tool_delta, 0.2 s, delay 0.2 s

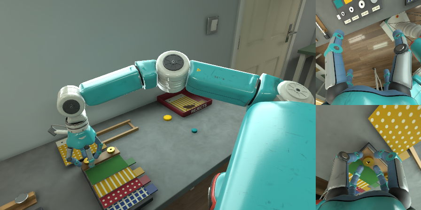R -243 465 475, -1 100 0, 79 1 61, 39, tips 0 -26 123, 26 0 123, 0 26 123, -26 0 123. L -304 199 90, 0 100 0, 48 0 88, 126, tips 0 73 123, 73 0 123, 0 -73 123, -73 0 123. Base. Camera 519, -2 50 87, 100 4 0

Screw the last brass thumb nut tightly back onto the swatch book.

R500501475500500494531t500482500i518500500m500518500r482500500 L500500500 B500500500
